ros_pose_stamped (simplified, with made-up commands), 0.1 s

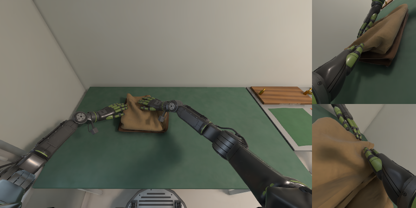R 595 37 776, 19 26 -95, 53 78 32, 28, tips 55 104 75, 27 143 97, 5 150 106, -18 145 97, -40 122 85. L 539 254 771, 23 -23 -94, -66 68 -33, 29, tips 55 -104 74, 26 -143 97, 5 -153 102, -18 -145 97, -40 -123 85. Base. Head 0 48. Camera 102 2 1407, 67 0 -75, 0 -100 0
right_pose: {position: {x: 0.5951, y: 0.0375, z: 0.7758}, orientation: {x: 0.290, y: 0.943, z: 0.155, w: 0.051}}
right_gripper: {position: 0.0282}
right_thumb: {thumb_x: 0.0553, thumb_y: 0.1036, thumb_z: 0.0745}
right_index: {index_x: 0.0267, index_y: 0.1432, index_z: 0.0970}
right_middle: {middle_x: 0.0046, middle_y: 0.1503, middle_z: 0.1060}
right_ring: {ring_x: -0.0177, ring_y: 0.1447, ring_z: 0.0974}
right_little: {little_x: -0.0396, little_y: 0.1225, little_z: 0.0853}
left_pose: {position: {x: 0.5388, y: 0.2539, z: 0.7710}, orientation: {x: -0.370, y: 0.914, z: -0.155, w: 0.064}}
left_gripper: {position: 0.0293}
left_thumb: {thumb_x: 0.0554, thumb_y: -0.1039, thumb_z: 0.0741}
left_index: {index_x: 0.0265, index_y: -0.1434, index_z: 0.0969}
left_middle: {middle_x: 0.0046, middle_y: -0.1530, middle_z: 0.1020}
left_ring: {ring_x: -0.0178, ring_y: -0.1448, ring_z: 0.0974}
left_little: {little_x: -0.0398, little_y: -0.1225, little_z: 0.0855}
base: {forward: 0.0000, left: 0.0000, turn_left: 0.000}
head: {pan: -0.001, tilt: 0.839}

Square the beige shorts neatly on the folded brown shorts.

right_pose: {position: {x: 0.5950, y: 0.0376, z: 0.7758}, orientation: {x: 0.290, y: 0.943, z: 0.155, w: 0.051}}
right_thumb: {thumb_x: 0.0552, thumb_y: 0.1036, thumb_z: 0.0746}
right_index: {index_x: 0.0266, index_y: 0.1428, index_z: 0.0971}
right_middle: {middle_x: 0.0047, middle_y: 0.1531, middle_z: 0.1020}
right_ring: {ring_x: -0.0178, ring_y: 0.1446, ring_z: 0.0972}
right_little: {little_x: -0.0399, little_y: 0.1221, little_z: 0.0856}
left_pose: {position: {x: 0.5386, y: 0.2538, z: 0.7646}, orientation: {x: -0.370, y: 0.914, z: -0.154, w: 0.064}}
left_index: {index_x: 0.0265, index_y: -0.1434, index_z: 0.0970}
left_middle: {middle_x: 0.0046, middle_y: -0.1535, middle_z: 0.1013}
left_ring: {ring_x: -0.0175, ring_y: -0.1443, ring_z: 0.0981}
left_little: {little_x: -0.0400, little_y: -0.1229, little_z: 0.0851}
base: {forward: 0.0000, left: -0.0001, turn_left: 0.000}
